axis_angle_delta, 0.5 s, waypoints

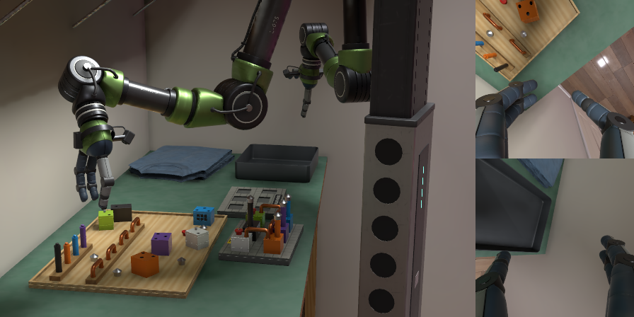R 320 -511 1095, 48 -57 -67, 43 -51 74, 126, tips 0 -75 146, 12 74 147, -12 74 147. L 353 596 1056, 1 5 -100, -85 53 1, 50, tips 0 33 145, 12 -33 146, -12 -33 146. Base. Camera -454 1718 1481, 39 -88 -25, -91 -41 0

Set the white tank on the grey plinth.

right position: 0.0 0.0 0.0; thumb: 0.0 0.0 0.0; index: 0.0 0.0 0.0; middle: 0.0 0.0 0.0
left position: 3.5 -20.0 -7.0; rotation: -0.06 0.05 -1.00 37.8; gripper: 5.1; thumb: 0.0 0.1 0.0; index: 0.0 -0.1 0.0; middle: 0.0 -0.1 0.0
base: 0.0 0.0 0.0
